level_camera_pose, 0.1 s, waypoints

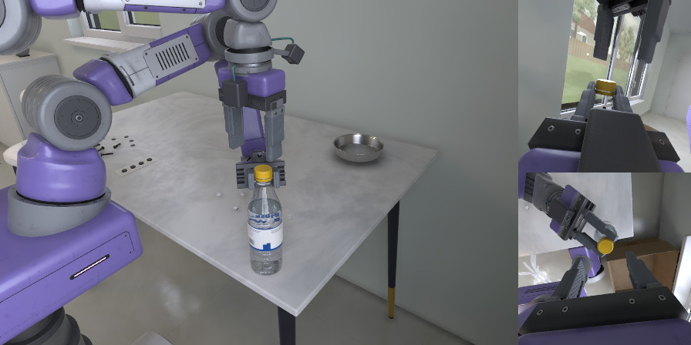R -19 246 535, 0 100 0, 76 0 -65, 70. L -8 314 541, 7 -38 -92, -100 -1 -7, 32. Camera 510, -2 48 87, 100 5 0
R495561384500600500576500435070 L498579385507462408400499493032

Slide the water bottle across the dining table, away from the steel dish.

R495562384500600500575500434070 L498579385507462408400499493028
